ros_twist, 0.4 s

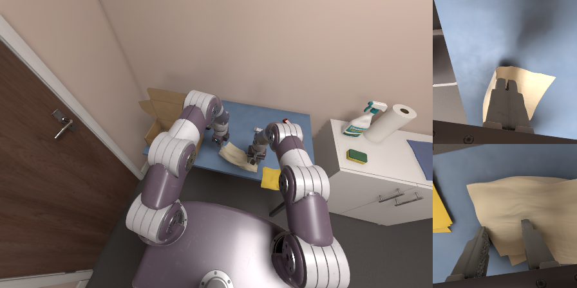R 522 -81 815, 0 0 -100, 0 100 0, 44. L 527 125 907, 1 0 -100, 96 -27 1, 2. Base. Camera 14 18 1678, 55 14 -82, 24 -97 0

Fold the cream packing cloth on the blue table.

right_twist: {linear: {x: 0.000, y: 0.000, z: 0.000}, angular: {x: 0.00, y: 0.00, z: 0.00}}
right_gripper: {position: 0.044}
left_twist: {linear: {x: -0.002, y: -0.001, z: 0.003}, angular: {x: 0.00, y: 0.00, z: 0.00}}
left_gripper: {position: 0.003}
cmd_vel: {linear: {x: 0.000, y: 0.000}, angular: {z: 0.000}}
